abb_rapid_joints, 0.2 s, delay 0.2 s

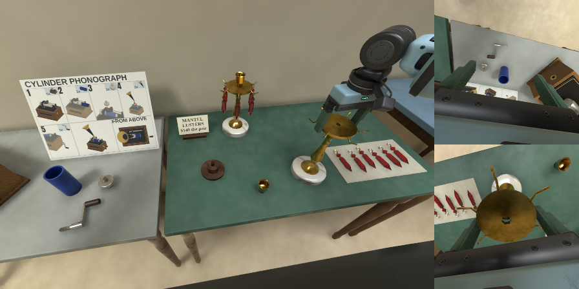R joints 129 63 -106 94 96 -88 29, 510 -405 234, 1 -1 -100, -4 100 -1, 99. L joints 136 78 -93 113 -78 106 -143, 399 420 328, 0 0 -100, 0 100 0, 110. Torso joints 436. Base. Camera 175 -12 585, 66 -10 -75, -15 -99 0
T_ROB_R: MoveAbsJ [128.9,62.6,-105.8,94.3,96.4,-87.5,28.6], vmax, fine, tool0;
T_ROB_R: g_MoveTo 99.5;
T_ROB_L: MoveAbsJ [135.7,78.2,-92.7,113.1,-77.9,105.7,-143.4], vmax, fine, tool0;
T_ROB_L: g_MoveTo 110.0;
Set_torso [436.2];
Set_base [0.0,0.0,0.0];

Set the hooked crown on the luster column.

T_ROB_R: MoveAbsJ [127.1,62.8,-106.1,94.8,95.3,-85.8,28.9], vmax, fine, tool0;
T_ROB_R: g_MoveTo 92.0;
Set_base [0.1,-0.1,0.0];
